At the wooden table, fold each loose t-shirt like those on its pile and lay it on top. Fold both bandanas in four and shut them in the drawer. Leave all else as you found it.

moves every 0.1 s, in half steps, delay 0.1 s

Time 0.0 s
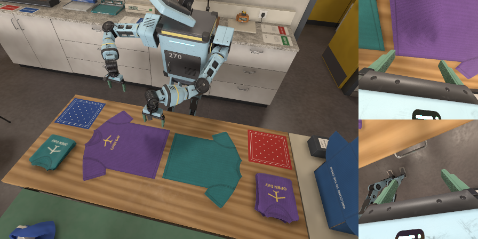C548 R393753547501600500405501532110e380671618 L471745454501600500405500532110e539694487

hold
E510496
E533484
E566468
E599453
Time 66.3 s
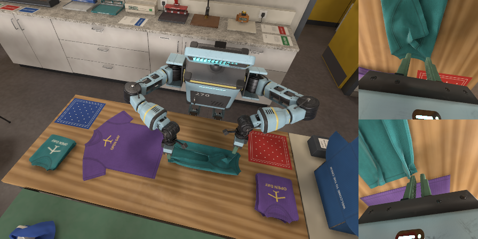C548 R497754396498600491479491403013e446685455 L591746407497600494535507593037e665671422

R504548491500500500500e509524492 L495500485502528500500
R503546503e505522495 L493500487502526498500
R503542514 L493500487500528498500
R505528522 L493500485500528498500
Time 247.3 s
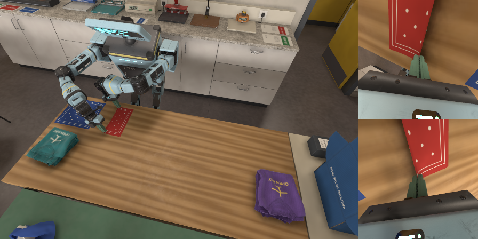C548 R388767454540591491589459481002e321704520 L400767511539592492410540519002e448696491

R498500498501500504500 L496500501500500502500
R498500498501500504500 L496500501501500504500
R496500501501500504500 L496500499501500506500
R492500502502500508500 L492500502502500508500
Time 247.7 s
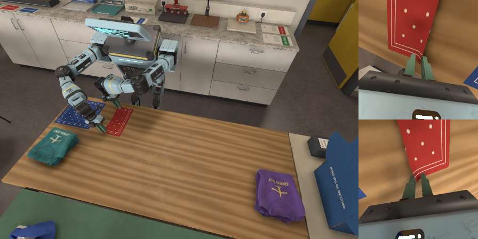C548 R387767454537593492591462481016e322703519 L399767511537593492409538519016e449696490

R486500503502500512500 L488502502502500512500
R482500504503500516500 L484502503503500516500
R480500504504500518500 L480500504504500518500
R478500505504500520500 L477498505504500520500
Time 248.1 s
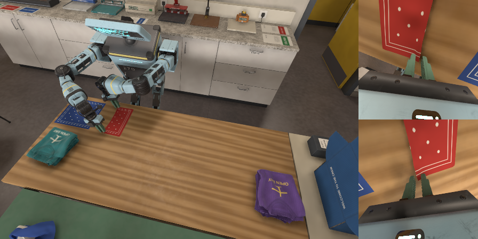C548 R383767454527596494594473480016e323700518 L396767512527596494406527520016e451697489

R478494505505500522500 L477496505505500522500
R485480505505500522500e514468487 L486482503504500520500
R495466503504500520500e518462486 L494466501504500520500e531482483
R502456502504500518500e521464485 L502454502504500518500e535474482
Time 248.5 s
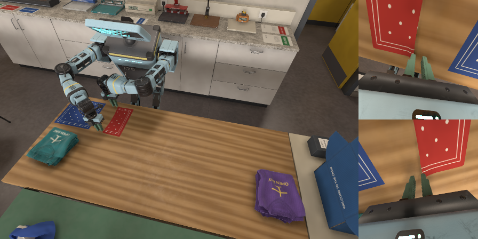C548 R380763455511599497597488480016e326694515 L392763512511599497403512520016e457695486

R504452501503500516500e524464487 L504452501503500516500e535476482
R506458501505500513500 L506458501503500514500
R504464499502500512500 L504466501502500512500
R504480501 L502482500
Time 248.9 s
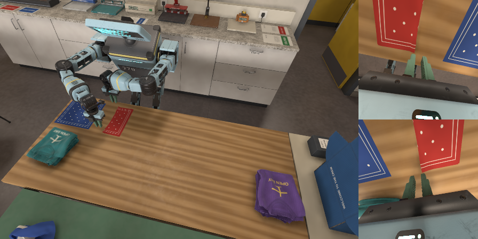C548 R381754455501600500598499480016e330688513 L393754513500600499402500521016e464691483

hold
R500500500 L500500500
hold
R500500500
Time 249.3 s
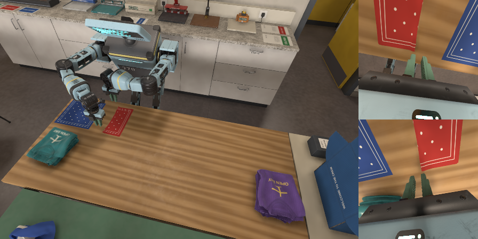C548 R381753455500600500598500480016e331687513 L393753513500600500402500521016e464691483

hold
hold
L502500500
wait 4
B500498500
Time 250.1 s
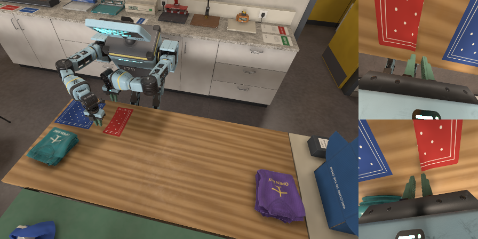C548 R381753455500600500598500480016e331687513 L394753513500600499402500521016e464691483

B500494500
L498500500 B500489500
B500484500
B499480500
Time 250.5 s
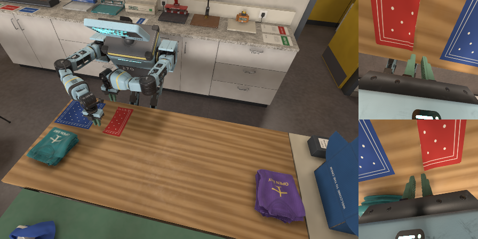C548 R377753456500600500598500480016e326687514 L390753514500600500402500521016e460691484

B499476500
B499472500
B500469500
B500467500
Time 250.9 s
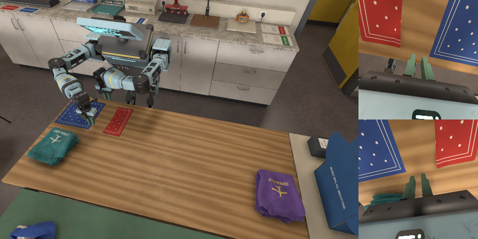C548 R365753459500600500598500480016e315687516 L378753516500600499402500521016e448691486

B499466500
B499464500
B499464500
B499464500
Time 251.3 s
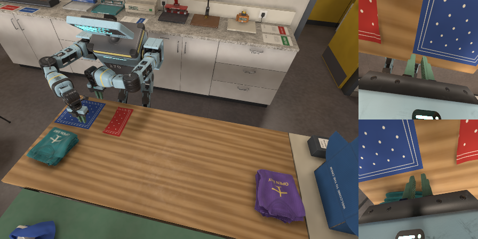C548 R350753463500600500598500480016e299687520 L362753520500600499402500521016e433691490

B499464500
B499465500
B499467500
B500470500
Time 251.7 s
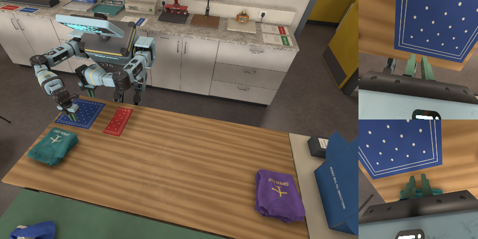C548 R335753466500600500598500480016e284687523 L347753524500600499402500521016e418691494

B500474500
B499477500
B499481500
B500485500
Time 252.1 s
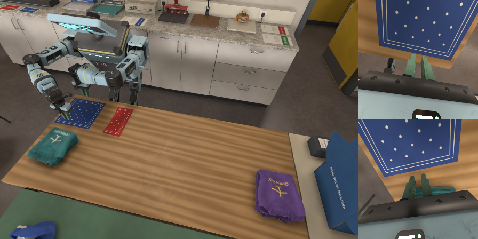C548 R324753469500600500598500480016e274687526 L337753526500600499402500521016e408691496

B500490500
B500494500
hold
hold
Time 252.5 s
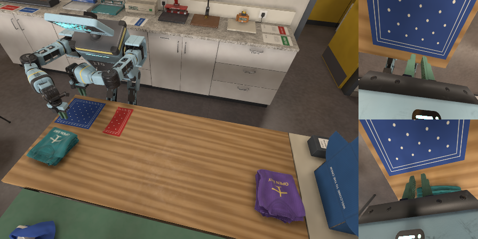C548 R321753469500600500598500480016e271687526 L334753526500600499402500521016e404691496

hold
hold
hold
R504508501500500500518 L502508500500500500518
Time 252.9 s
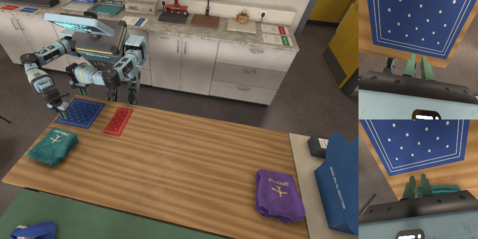C548 R322753469500600500598500480016e271687526 L334753526500600500402500521016e405691496

R509516502 L506516501
R511522502 L510522500
R513524501 L512524499
R515528501 L513528501
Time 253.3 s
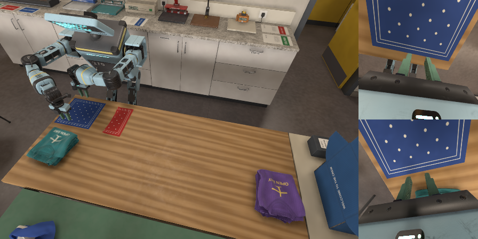C548 R324757470500600500598500480034e272690526 L336757526500600500402500521034e406693496

R513530501 L511530502
R511532502 L510532500
R509532502 L508532500502500500500
R506530501 L504530499
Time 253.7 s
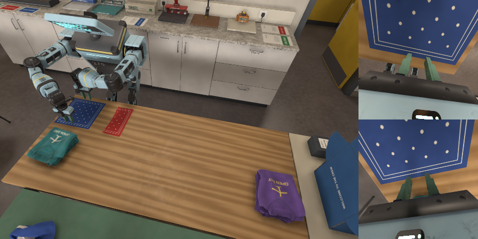C548 R326764470500600500598500480034e274694525 L338764527500600500402500521034e408698496

R502530500 L502528500
R500526500 L500524500
R500520500 L500518500
R500510500 L500510500
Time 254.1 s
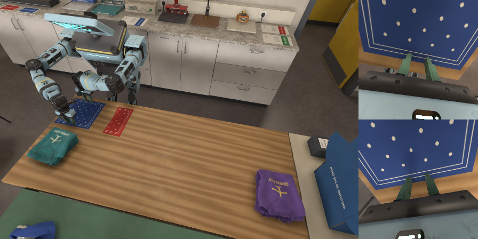C548 R327770470500600500598500480034e275697525 L339770527500600500402500521034e408701496

L500504500
hold
hold
R500504500502500500490 L500504500500500500490
R500504500502500500490 L500504500500500500490
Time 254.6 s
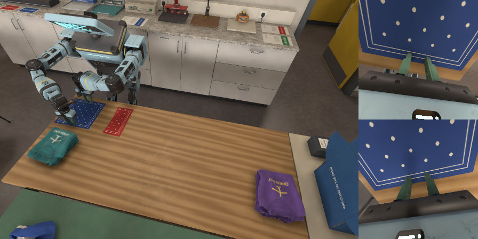C548 R327770470501600500598499480026e275697525 L339770527500600500402500521028e408701496

R498504500500500500490 L500502500500500500490
R498504500500500500490 L500504500500500500490
R498504500500500502490 L500504500500500500491
R500504500500500502493e502494500 L500502500500500500493
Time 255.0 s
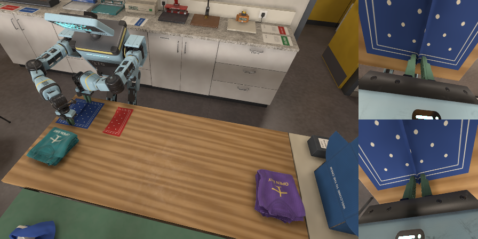C548 R327770470500600500598500480014e275697525 L339770527500600500402500521009e408701496

R500504500500502500493e500494500
R498504500500502500495 L500504500500500500495
R498504500500500500500
hold
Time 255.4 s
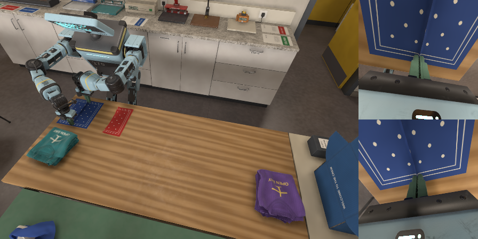C548 R327770470500600500598500479002e276696524 L339770527500600500402500521002e408701496

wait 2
R498494500 L500492500
R498482500 L500480500e500482498
R500468500 L500470500
R502464500 L500464500
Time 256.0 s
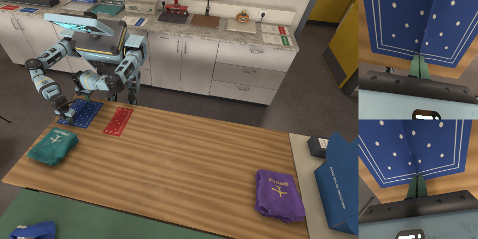C548 R327766470500600500598500479002e275694525 L339766527500600500402500521002e408698496

R502460500 L502462500
R500458500 L502458500
R500454500 L500454500
R500452502 L502452500
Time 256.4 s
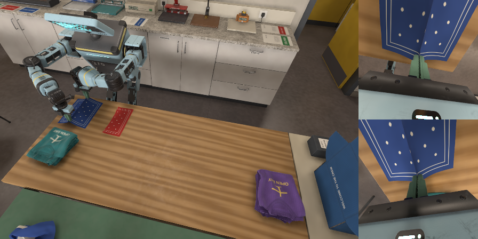C548 R327757470500600500598500479002e274690525 L339757527500600500402500521002e409693495

R500450502e500468500 L502450500
R502448500 L502448500
R506446499 L506448499e506464499
R510448498 L510448498
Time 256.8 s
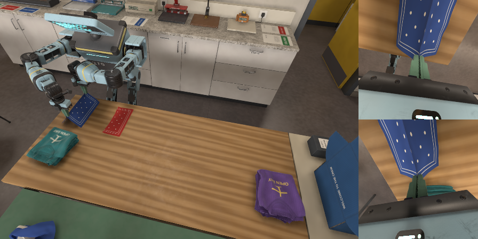C548 R327745470500600500598500479002e274683525 L339745526500600500402500521002e410687495

R517452494 L515452495
R523458493 L523456493
R531464491 L533466491
R539474490 L539474490
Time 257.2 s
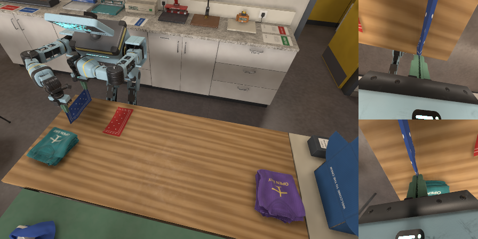C548 R332735469500600500598500479002e279679524 L344735525500600500402500521002e415681494

R543484489 L541484489
R543490489e542492487 L543492489
R543496491e541490489 L543496489
R543500491 L543500491
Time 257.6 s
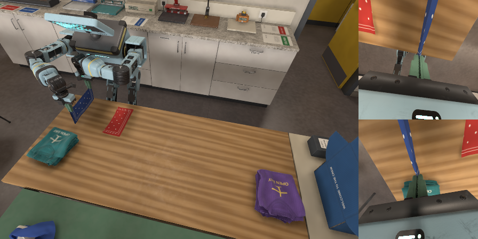C548 R342733466500600500598500479002e288677521 L354733523500600500402500521002e425681493

R539502492 L539502492
R535500491 L533500491
R529500494 L529500494
R523500495 L525500495
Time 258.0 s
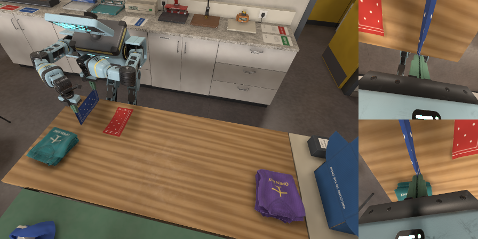C548 R350733464500600500598500479002e296678519 L362733521500600500402500521002e433681492

R514500497 L516500497
R506500499
hold
hold
